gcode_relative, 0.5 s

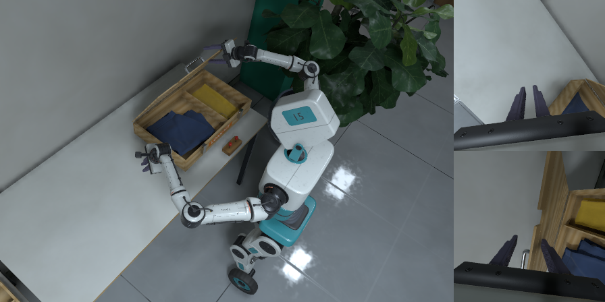R 732 -299 1241, 85 5 -52, -52 3 -85, 64. L 634 324 1021, 42 0 -91, 75 -57 34, 20. Base. Camera -35 987 2528, 23 -53 -82, -82 -55 13

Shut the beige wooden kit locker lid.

T1 G91 G1 X13.4 Y-0.4 Z0.5 A0.0 B0.0 C0.0 S63.7
M100 (base) -14.6 0.0 0.0
